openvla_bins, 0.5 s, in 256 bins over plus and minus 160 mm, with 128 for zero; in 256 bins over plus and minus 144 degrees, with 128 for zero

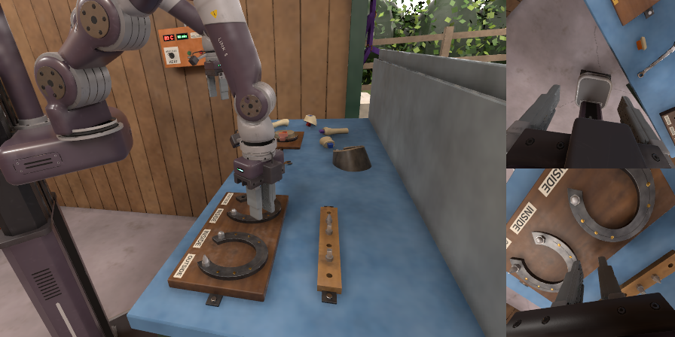R 19 85 570, 7 91 41, 73 -32 60, 26. L -133 -284 1043, 8 91 41, 52 31 -79, 94. Base. Camera 390, -8 -91 -40

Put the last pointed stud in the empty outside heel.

218 120 144 124 77 105 70 128 128 128 128 128 128 255 128 128 128
